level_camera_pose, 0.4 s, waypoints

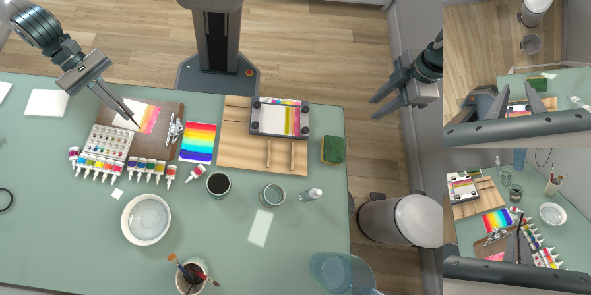R -272 579 295, 50 75 -43, -65 0 -76, 5. L 439 592 317, 0 100 0, -8 0 -100, 40. Base. Camera 770, -1 95 32, 100 1 0
R432645324550575457435500424005 L610648329500600500492500400040 B500500500

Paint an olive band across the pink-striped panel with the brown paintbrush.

R469644324558575468451501413000
